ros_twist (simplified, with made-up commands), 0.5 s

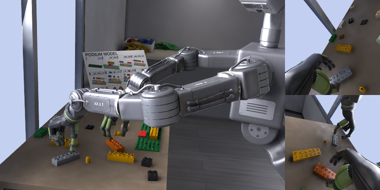R 502 183 797, -1 0 -100, 55 84 0, 45, tips 15 17 124, 23 77 125, 6 77 125, -10 40 66, -21 40 59. L 594 367 801, 0 -1 -100, -96 28 -1, 46, tips 14 -17 124, 23 -77 125, 6 -77 125, -10 -40 66, -21 -39 60. Base. Camera -63 1215 1293, 40 -88 -27, -90 -43 6

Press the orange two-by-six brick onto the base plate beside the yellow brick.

right_twist: {linear: {x: 0.006, y: -0.005, z: -0.031}, angular: {x: 0.00, y: 0.00, z: 0.00}}
right_gripper: {position: 0.037}
right_thumb: {thumb_x: 0.002, thumb_y: 0.016, thumb_z: 0.000}
right_index: {index_x: 0.000, index_y: -0.006, index_z: 0.000}
right_middle: {middle_x: 0.000, middle_y: -0.006, middle_z: 0.000}
right_ring: {ring_x: 0.000, ring_y: 0.002, ring_z: -0.003}
right_little: {little_x: 0.000, little_y: 0.000, little_z: 0.000}
left_twist: {linear: {x: 0.001, y: -0.001, z: 0.000}, angular: {x: 0.00, y: 0.00, z: 0.00}}
left_gripper: {position: 0.045}
left_thumb: {thumb_x: 0.000, thumb_y: 0.000, thumb_z: 0.000}
left_index: {index_x: 0.000, index_y: 0.000, index_z: 0.000}
left_middle: {middle_x: 0.000, middle_y: 0.000, middle_z: 0.000}
left_ring: {ring_x: 0.000, ring_y: 0.000, ring_z: 0.000}
left_little: {little_x: 0.000, little_y: 0.000, little_z: 0.000}
cmd_vel: {linear: {x: 0.000, y: 0.000}, angular: {z: 0.000}}
